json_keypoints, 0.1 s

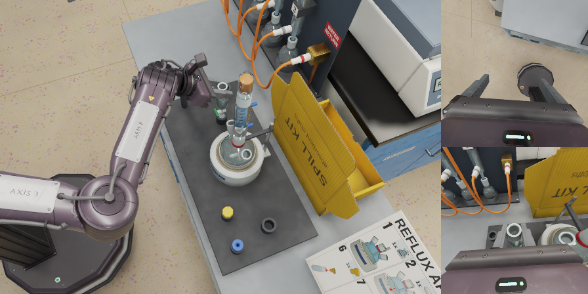R 691 -139 173, 80 -11 -59, -14 -99 0, 27. L 436 342 273, 0 0 -100, 0 -100 0, 110. Camera 390 -617 938, 24 39 -89, 87 -50 1
{"right": {"points": [595.5, -125.0, 243.4, 694.8, -115.5, 172.6, 688.2, -161.9, 172.7]}, "left": {"points": [436.5, 342.0, 392.8, 436.2, 276.9, 272.9, 436.3, 406.9, 272.8]}}

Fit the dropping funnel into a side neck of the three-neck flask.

{"right": {"points": [594.9, -125.3, 242.2, 692.4, -128.7, 171.8, 689.6, -148.5, 171.7]}, "left": {"points": [436.3, 341.8, 392.9, 436.2, 276.8, 272.9, 436.2, 406.8, 272.9]}}
